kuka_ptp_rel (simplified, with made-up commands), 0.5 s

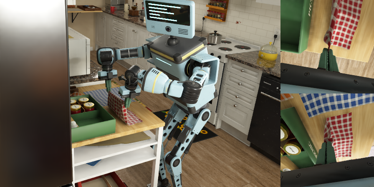R joints 106 24 -71 92 -93 94 -23, 520 -55 136, 0 22 -98, -100 1 0, 2. L joints 111 44 -78 98 97 -89 -37, 523 190 138, 0 -23 -97, -100 2 -1, 2. Torso joints 426. Base. Camera 1272 1506 848, -49 -78 -39, -86 51 6

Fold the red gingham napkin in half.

R: PTP_REL {A1 -0.66, A2 0.27, A3 -0.94, A4 -0.17, A5 -2.14, A6 -1.27, A7 -0.89}
R: GRIP(0.0)
L: PTP_REL {A1 -0.81, A2 -1.06, A3 -0.71, A4 -0.36, A5 -2.56, A6 1.44, A7 0.22}
L: GRIP(0.0)
